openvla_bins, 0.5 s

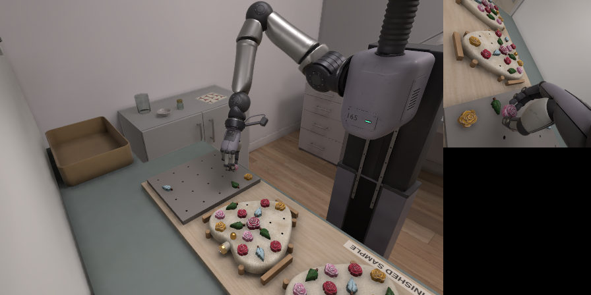R 38 58 830, 5 86 51, -40 48 -78, 20, tips 13 22 105, 20 55 105, 5 54 105, -9 36 47. Base. Camera 569, -5 -86 -51

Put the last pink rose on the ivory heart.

136 145 99 131 191 165 14 129 132 127 128 127 128 128 127 127 128 128 128 128 128 128
